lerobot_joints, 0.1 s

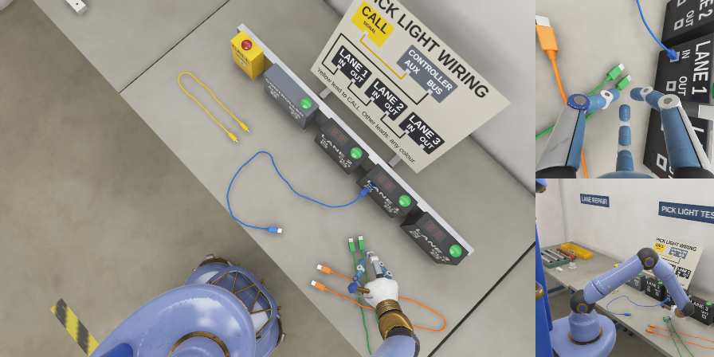R joints 34 50 -2 99 -114 -54 100, 559 -128 55, 42 59 -69, 90 -23 36, 20, tips 0 -17 146, 16 9 147, -16 9 147. Torso joints 592. Base. Camera 390 88 1143, 11 13 -98, 72 -69 -1
{"j1.pos": 33.9, "j2.pos": 50.4, "j3.pos": -1.5, "j4.pos": 98.9, "j5.pos": -114.3, "j6.pos": -54.0, "j7.pos": 99.5, "grip.pos": 14, "thumb_x.pos": 0.0, "thumb_y.pos": -17.4, "thumb_z.pos": 146.4, "index_x.pos": 15.6, "index_y.pos": 8.8, "index_z.pos": 146.6, "middle_x.pos": -15.8, "middle_y.pos": 9.2, "middle_z.pos": 146.7, "t1.pos": 592.1, "forward.pos": 0.0, "left.pos": 0.0, "turn_left.pos": 0.0}

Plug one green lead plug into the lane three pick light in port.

{"j1.pos": 29.7, "j2.pos": 50.4, "j3.pos": -1.8, "j4.pos": 99.2, "j5.pos": -113.5, "j6.pos": -49.1, "j7.pos": 102.3, "grip.pos": 4, "thumb_x.pos": 0.0, "thumb_y.pos": -11.4, "thumb_z.pos": 144.4, "index_x.pos": 6.6, "index_y.pos": 3.8, "index_z.pos": 142.6, "middle_x.pos": -6.9, "middle_y.pos": 4.2, "middle_z.pos": 142.7, "t1.pos": 592.1, "forward.pos": 0.1, "left.pos": 0.0, "turn_left.pos": 0.0}
